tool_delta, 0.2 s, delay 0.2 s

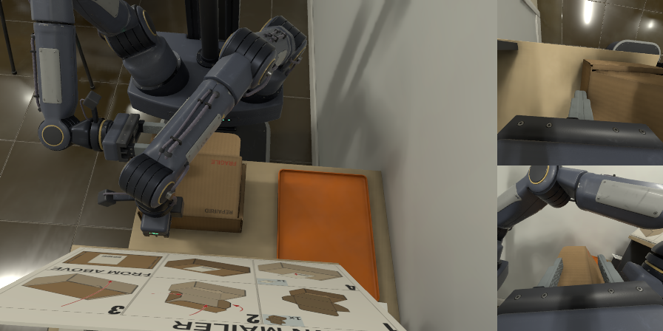R -122 710 464, 100 0 -5, -5 -37 -93, 64. L -129 813 329, 0 99 11, 5 -11 99, 0. Base. Camera 890, 5 87 50, 100 -6 0

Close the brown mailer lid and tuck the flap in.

R453506500500500514500 L500500500
